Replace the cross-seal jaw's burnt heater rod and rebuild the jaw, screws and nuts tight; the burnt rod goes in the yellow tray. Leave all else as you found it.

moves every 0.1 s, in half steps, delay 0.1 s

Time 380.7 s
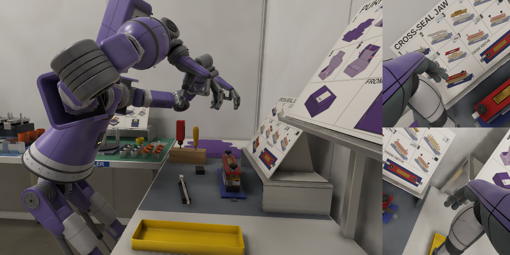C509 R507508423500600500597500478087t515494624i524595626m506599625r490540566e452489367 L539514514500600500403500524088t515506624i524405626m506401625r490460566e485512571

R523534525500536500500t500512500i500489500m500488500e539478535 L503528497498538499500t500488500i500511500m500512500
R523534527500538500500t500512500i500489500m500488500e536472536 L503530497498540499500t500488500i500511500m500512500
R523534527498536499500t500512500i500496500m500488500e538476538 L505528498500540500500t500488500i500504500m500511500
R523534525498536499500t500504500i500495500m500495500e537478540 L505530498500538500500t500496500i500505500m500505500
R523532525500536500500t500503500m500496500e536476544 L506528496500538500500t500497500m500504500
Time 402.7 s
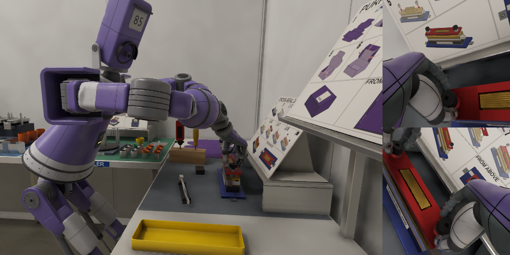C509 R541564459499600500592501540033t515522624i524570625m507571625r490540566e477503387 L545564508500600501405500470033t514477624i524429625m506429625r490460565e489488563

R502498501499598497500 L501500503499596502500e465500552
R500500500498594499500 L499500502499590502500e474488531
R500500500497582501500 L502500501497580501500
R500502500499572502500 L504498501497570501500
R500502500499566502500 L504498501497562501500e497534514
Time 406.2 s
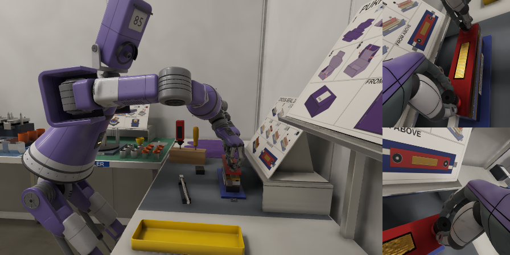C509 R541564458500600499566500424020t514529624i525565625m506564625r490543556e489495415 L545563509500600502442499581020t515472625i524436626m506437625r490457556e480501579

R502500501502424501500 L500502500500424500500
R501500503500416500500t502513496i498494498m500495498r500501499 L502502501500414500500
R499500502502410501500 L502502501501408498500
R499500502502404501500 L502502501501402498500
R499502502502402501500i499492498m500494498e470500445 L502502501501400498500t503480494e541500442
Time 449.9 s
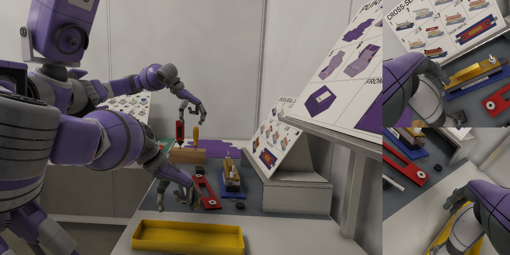C509 R493576400499600504598500520070t515504624i524589625m506589626r490540566e445511322 L501528492500600500401500487058t515490624i524417625m507417625r490460566e426491545

L487486555500464500500
L486490559500462500500
L486492559502462501500
L486496559502462501500
L486500561501462503500
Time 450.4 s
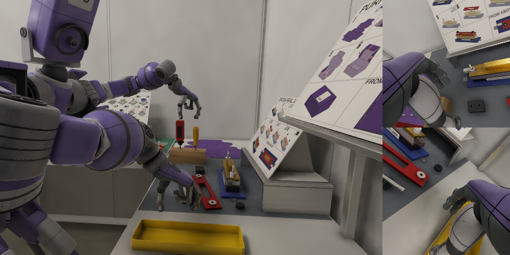C509 R493575400499600504598500520070t515504624i524589625m506589626r490540566e445511322 L498525507500600500411500455058t515490624i524417625m507417625r490460566e422493547

L485502562499464502500
L485502562500464500500
L486502559503464499500
L486502559502462501500
L486504561500462500500
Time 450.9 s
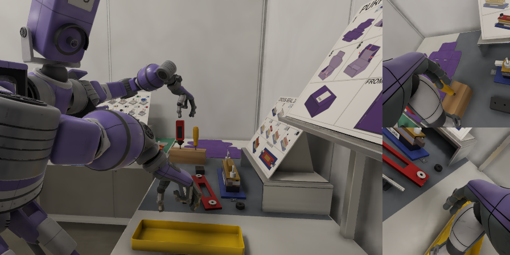C509 R493575400499600504598500520070t515504624i524589625m506589626r490540566e445511322 L495525523500600500430500429058t515490624i524417625m507417625r490460566e418496549

L485506562500462500500
L485508562502462501500
L486508561502464501500
L486508561500462500500
L486508559500464500500
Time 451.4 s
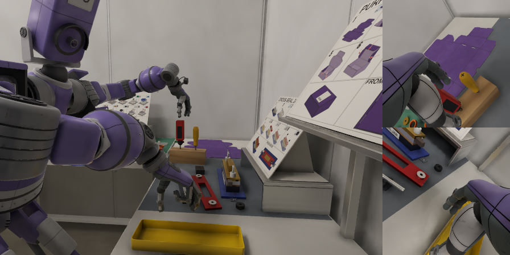C509 R493576400499600504598500520070t515504624i524589625m506589626r490540566e445511322 L491526539500600500458500409058t515490624i524417625m507417625r490460566e415498549

L486508559502464501500
L487508555502466501500
L488508547500470500500
L492506529500482500500
hold
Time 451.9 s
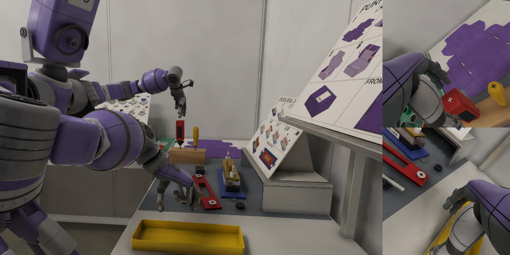C509 R493576400499600504598500520070t515504624i524589625m506589626r490540566e445511322 L488528554500600499488499401058t515490624i524417625m507417625r490460566e415499550

hold
hold
L499514502
L496532505502502501500
L494544504
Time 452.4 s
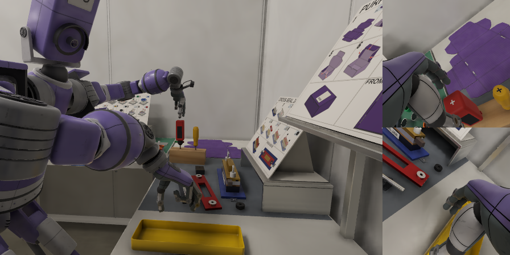C509 R493575400499600504598500520070t515504624i524589625m506589626r490540566e445511322 L488529555500600500491500400058t515490624i524417625m507417625r490460566e415500550

L497544501
L500542500
L500536500
L500522500
hold
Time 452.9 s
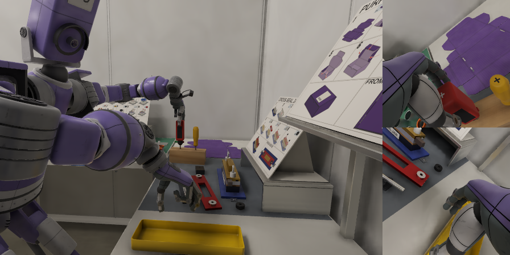C509 R493576400499600504598500520070t515504624i524589625m506589626r490540566e445511322 L487540556499600501490501401058t515490624i524417625m507417625r490460566e412502550

hold
Lt500496500i500503500m500503500
Lt500490500i500509500m500508500
Lt500487500i500512500m500512500
Lt500488500i500512500m500512500
Lt500497500i500502500m500502500
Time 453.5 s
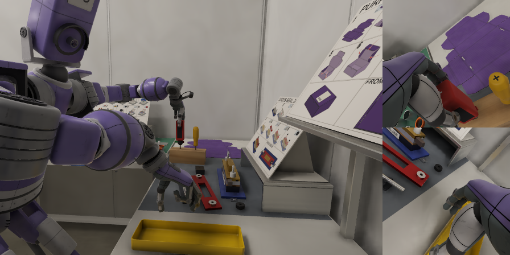C509 R493576400499600504598500520070t515504624i524589625m506589626r490540566e445511322 L487541556500600501490500401043t515482624i524425625m507424625r490460566e412502550

Lt502479495i499509498m499507497r500500498
Lt504461485i498517495m499515493r500500497
Lt505453479i497523493m499521491
L500496500500502500500t505456480r500500497
L500474500500514500500t506454478i497527491m499525490r500500497
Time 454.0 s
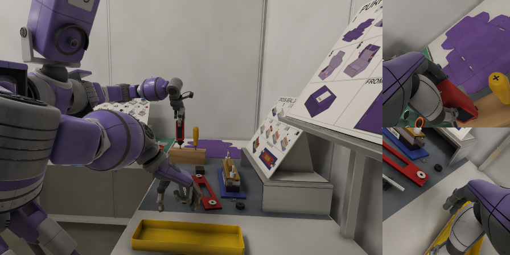C509 R493576400499600504598500520070t515504624i524589625m506589626r490540566e445511322 L487541556500600500490500401036t515477624i524427625m506427625r490459563e412502550

L500448500500526500500
L500426500501534498500r500500497
L498418499500536500500t505455480i497526492m499524491
L500420494500538500500t504458482i497524493m499522492r500499497
L504430482500540500500t504462485i497522494m499520493
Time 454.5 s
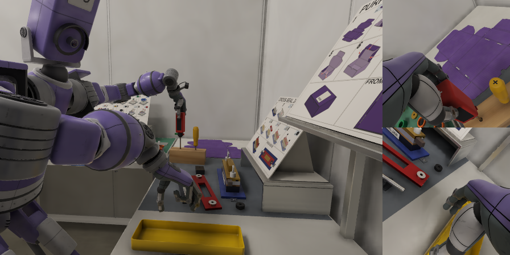C509 R493575400499600504598500520070t515504624i524589625m506589626r490540566e445511322 L487528556500600500468500405036t515477624i524427625m506427625r490459559e409502551

L511452449500540500500t504466487i497519495m499518494r500499498
L520476416500538500500t503469489i497518495m499517494r500499498
L528490395500538500500t503471491i498517496m500515495
L533494393500538500500t503468489i498519495m500517494r500499499
L542494396498538499500t504462485i498522494m500519493
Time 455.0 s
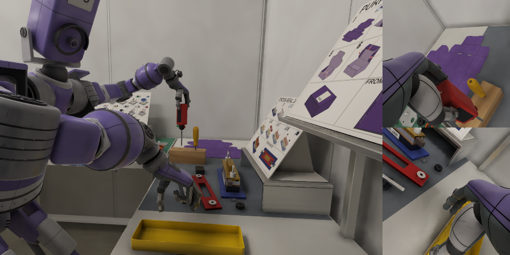C509 R493576400499600504598500520070t515504624i524589625m506589626r490540566e445511322 L490518541500600501438501422036t515478624i523427625m506427625r490458556e412500550

L553494402498540499500t504460484m499520493e548470485
L566494413500540500500t505458482i498523493m499521492
L576492420500538500500
L586496428497538501500
L593494439498540499500
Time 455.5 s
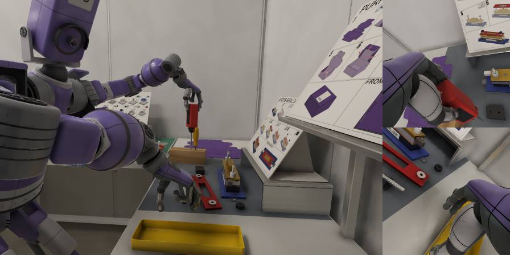C509 R493575400499600504598500520070t515504624i524589625m506589626r490540566e446511322 L505517516500600501414500448036t515478624i524428625m507427625r490457556e426492545

L599494452499540497500
L603494464499538497500t505460483i497522493e565482459
L610494476500538500500t504461485m498520493e565482453
L608494486501536498500t504462485i497521494m498519493e566490449
L591504493499532497500m499519493e556496454
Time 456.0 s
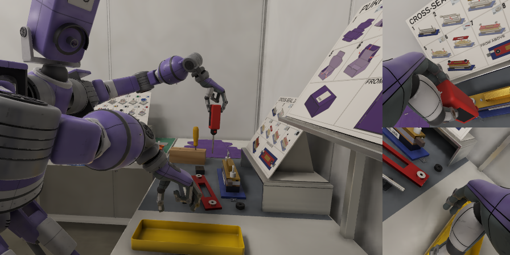C509 R493576400499600504598500520070t515504624i524589625m506589626r490540566e446511322 L530516503499600500402499481036t515478624i525428625m507427625r490457556e443487535

L571516497499524497500i497520494
L540530501501512498500t504463486m500518493
L516534501501504496500
L503526503
hold
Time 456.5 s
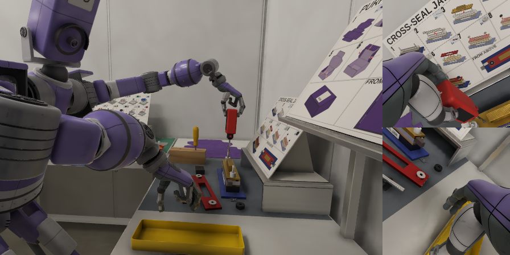C509 R493576400499600504598500520070t515504624i524589625m506589626r490540566e445511322 L546522501499600501400499499036t515478624i524428625m507427625r490457556e453489527

hold
hold
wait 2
L501496503
hold
hold
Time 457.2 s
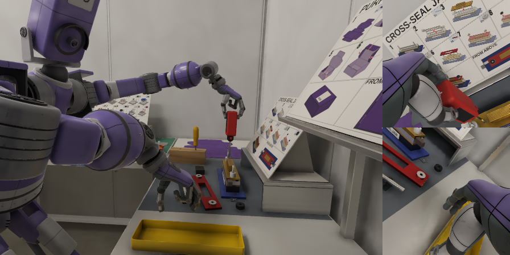C509 R493576400499600504598500520070t515504624i524589625m506589626r490540566e445511322 L546523502500600501400500499036t515478624i524428625m507427625r490457556e452490527

hold
L499504497
L498510495
L497512497
L498512499
